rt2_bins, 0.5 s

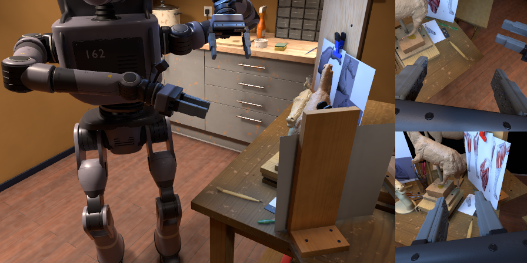R 482 243 1055, 38 89 -27, 93 -37 7, 40. L 324 364 1158, 68 -5 -73, -3 -100 4, 94. Camera 1277 74 1413, -87 17 -46, 20 98 -2

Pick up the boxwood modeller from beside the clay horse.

0 139 168 134 124 141 115 146 128 128 128 128 128 128 0
